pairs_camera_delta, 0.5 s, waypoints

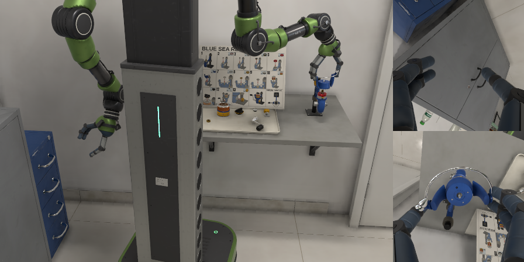R 544 -236 1751, 0 89 45, -96 12 -25, 92, tips 0 -55 145, 12 55 146, -12 54 147. L -428 54 1632, -70 66 28, 53 74 -42, 72, tips 0 45 145, 12 -44 146, -12 -44 146. Base. Camera 1567, 0 -89 -45

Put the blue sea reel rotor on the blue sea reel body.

R: position x=+0 y=+30 z=+15 rotation rx=+0.0 ry=+0.0 rz=-0.1 grip=-15 thumb thumb_x=+0 thumb_y=+10 thumb_z=+0 index index_x=+0 index_y=-9 index_z=+0 middle middle_x=+0 middle_y=-6 middle_z=+0 | L: position x=+0 y=+0 z=+0 grip=+1 thumb thumb_x=+0 thumb_y=+0 thumb_z=+0 index index_x=+0 index_y=+0 index_z=+0 middle middle_x=+0 middle_y=+0 middle_z=+0
